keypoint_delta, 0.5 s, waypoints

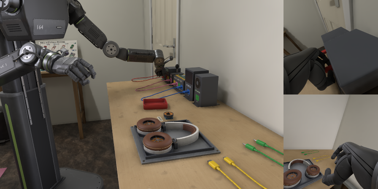R -153 140 617, 66 75 2, 58 -50 -65, 17, tips 14 18 90, 14 60 92, 6 37 62, -8 34 55, -18 33 50. L 148 317 1421, 35 93 7, 22 0 -98, 2, tips 10 -30 89, 15 -51 93, 5 -38 52, -8 -36 47, -19 -35 43. Base. Camera 343, -1 29 96, 100 4 0

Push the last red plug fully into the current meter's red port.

R500500500 L471503495518491497518491506t501502500i500499499m500499499r500500500l500500500 B500500500
